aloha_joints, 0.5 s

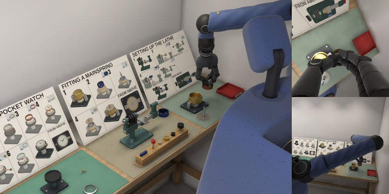R joints 119 54 -130 100 -76 -2 -112, 779 -542 128, 12 -25 -96, -45 -88 17, 0, tips 0 -6 175, 15 3 176, -15 10 179. Torso joints 752. Base. Camera -581 977 1269, 66 -54 -52, -63 -77 0
[2.075, 0.941, -2.276, 1.751, -1.321, -0.040, -1.952, 0.00, 0.000, -0.006, 0.175, 0.015, 0.003, 0.176, -0.015, 0.010, 0.179, 0.752, 0.000, 0.000, 0.000]

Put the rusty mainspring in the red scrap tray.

[2.059, 0.968, -2.281, 1.615, -1.398, -0.002, -1.777, 0.00, 0.000, 0.014, 0.163, 0.015, -0.010, 0.169, -0.015, -0.010, 0.169, 0.752, 0.000, 0.000, 0.000]
